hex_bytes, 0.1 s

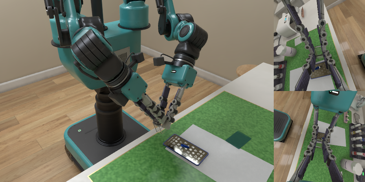R 51 380 489, 56 81 20, 63 -25 -73, 22. L 71 405 498, -35 75 -57, -63 26 73, 23. Camera 513, 0 53 85, 100 0 0

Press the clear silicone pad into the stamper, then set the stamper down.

8018037FA800800800FF5800800800800800800FFF
